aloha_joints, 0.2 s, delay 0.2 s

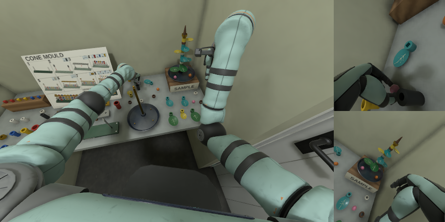R joints 61 -15 13 102 37 -149 59, 551 -103 273, 0 0 -100, 100 0 0, 61, tips 13 -11 103, 13 89 104, 5 37 62. L joints 65 29 -41 31 57 -49 14, 711 306 15, 3 20 -98, -99 17 0, 7, tips 13 -26 104, 13 -55 105, 5 -36 61. Torso joints 258. Base. Camera 126 10 572, 55 8 -83, 12 -99 -1
[1.127, 0.507, -0.710, 0.540, 0.996, -0.851, 0.241, 0.09, 0.013, -0.026, 0.104, 0.013, -0.055, 0.105, 0.005, -0.036, 0.061, 1.072, -0.263, 0.229, 1.788, 0.646, -2.601, 1.028, 0.75, 0.013, -0.011, 0.103, 0.013, 0.089, 0.104, 0.005, 0.037, 0.062, 0.258, 0.000, 0.000, 0.000]

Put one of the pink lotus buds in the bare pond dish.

[1.031, 0.628, -0.696, 0.849, 0.969, -1.018, 0.454, 0.00, 0.013, -0.033, 0.102, 0.014, -0.047, 0.103, 0.005, -0.036, 0.056, 1.072, -0.265, 0.228, 1.790, 0.645, -2.603, 1.029, 0.75, 0.013, -0.010, 0.103, 0.014, 0.089, 0.104, 0.005, 0.037, 0.062, 0.258, 0.000, 0.000, 0.000]
